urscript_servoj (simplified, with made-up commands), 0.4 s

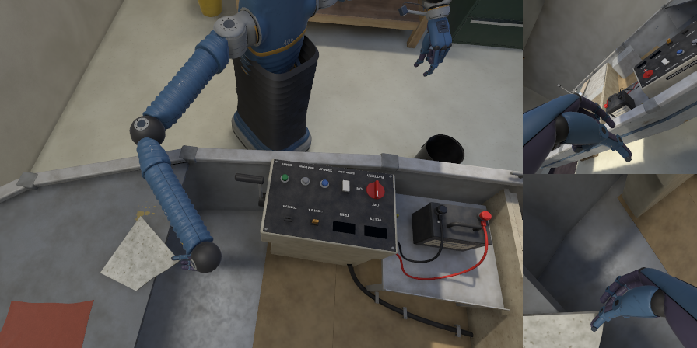R joints 96 71 -88 69 70 -103 -56, 632 -882 9, -53 -68 -50, 31 39 -87, 28, tips 15 21 144, 23 63 142, 6 63 142, -10 64 137. L joints 118 56 -80 123 80 -72 47, 641 162 280, 16 -7 -98, -89 41 -17, 24, tips 16 -14 144, 15 -72 142, 6 -34 81, -9 -32 70. Torso joints 237. Camera 919 -710 1022, -34 23 -91, 59 81 -2
right: servoj([1.6683, 1.2409, -1.5281, 1.2025, 1.2234, -1.7901, -0.9844])
right: rq_move(194)
right: set_thumb([0.015, 0.021, 0.144])
right: set_index([0.023, 0.063, 0.142])
right: set_middle([0.006, 0.063, 0.142])
right: set_ring([-0.010, 0.064, 0.137])
left: servoj([2.0615, 0.9770, -1.4002, 2.1458, 1.3979, -1.2559, 0.8242])
left: rq_move(202)
left: set_thumb([0.016, -0.014, 0.144])
left: set_index([0.015, -0.072, 0.142])
left: set_middle([0.006, -0.034, 0.081])
left: set_ring([-0.009, -0.032, 0.070])
set_torso([0.237])

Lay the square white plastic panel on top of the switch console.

right: servoj([1.6603, 1.2805, -1.5195, 1.2002, 1.2138, -1.7769, -1.0242])
right: rq_move(226)
right: set_thumb([0.015, 0.028, 0.144])
right: set_index([0.023, 0.055, 0.142])
right: set_middle([0.006, 0.055, 0.142])
right: set_ring([-0.010, 0.056, 0.137])
left: rq_move(200)
left: set_thumb([0.015, -0.011, 0.144])
left: set_ring([-0.009, -0.031, 0.070])
